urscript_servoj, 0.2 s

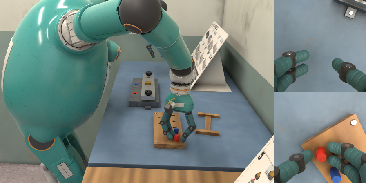R joints 116 100 -128 132 -98 55 96, 323 -356 36, 0 0 -100, -73 68 0, 22, tips 0 -20 146, 12 19 146, -12 19 146. L joints 69 85 -49 107 -88 89 -140, 455 359 118, 0 0 -100, -100 -2 0, 34, tips 0 26 145, 12 -24 146, -12 -25 146. Torso joints 447. Base. Camera -16 -1275 533, 21 92 -34, 98 -21 2
servoj([2.0234, 1.7367, -2.2269, 2.3115, -1.7139, 0.9627, 1.6806]) # right
rq_move(211) # right
set_thumb([0.000, -0.020, 0.146]) # right
set_index([0.012, 0.019, 0.146]) # right
set_middle([-0.012, 0.019, 0.146]) # right
servoj([1.2077, 1.4766, -0.8590, 1.8620, -1.5416, 1.5517, -2.4353]) # left
rq_move(187) # left
set_thumb([0.000, 0.026, 0.145]) # left
set_index([0.012, -0.024, 0.146]) # left
set_middle([-0.012, -0.025, 0.146]) # left
set_torso([0.447])
set_base([0.000, 0.000, 0.0000])

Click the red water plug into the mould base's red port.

servoj([2.0245, 1.7380, -2.2271, 2.3122, -1.7141, 0.9631, 1.6803]) # right
rq_move(231) # right
set_thumb([0.000, -0.015, 0.145]) # right
set_index([0.012, 0.015, 0.146]) # right
set_middle([-0.012, 0.015, 0.146]) # right
rq_move(186) # left
set_thumb([0.000, 0.026, 0.144]) # left
set_index([0.012, -0.025, 0.146]) # left
